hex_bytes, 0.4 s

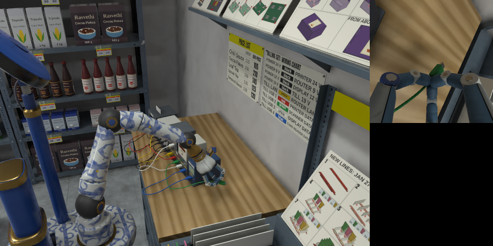R 136 849 1048, 54 84 -7, 30 -27 -92, 1, tips 0 -9 133, 5 3 131, -8 6 133. Base. Camera 1790, -1 46 89, 100 2 0

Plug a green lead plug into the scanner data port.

8258147C2800800800FEF800800800800800800800800800800800800
